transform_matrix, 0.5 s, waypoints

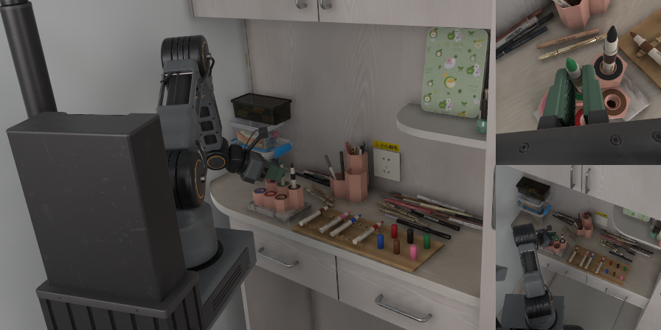R 568 -17 112, 53 -69 -50, -80 -61 -1, 12. Base. Camera -865 -592 776, 84 39 -38, 37 -92 -11
matrix: 0.299 -0.796 0.527 0.568 -0.402 -0.606 -0.687 -0.017 0.865 -0.006 -0.501 0.112; gripper: 0.012
base: 0.000 0.000 0.000

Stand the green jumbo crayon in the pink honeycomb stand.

matrix: 0.300 -0.796 0.526 0.568 -0.402 -0.605 -0.687 -0.017 0.865 -0.005 -0.501 0.112; gripper: 0.023
